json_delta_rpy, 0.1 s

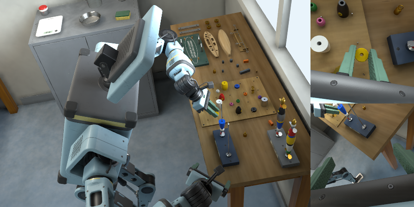R 419 -276 1071, 27 75 -60, 83 -50 -26, 110. L 473 165 914, 61 -15 -78, -25 -97 -1, 24. Base. Camera 392 -972 2126, -12 71 -70, 99 1 -15

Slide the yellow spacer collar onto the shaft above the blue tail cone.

{"left": {"position": {"x": 0.3, "y": -0.1, "z": 20.9}, "grip": 0.19}}
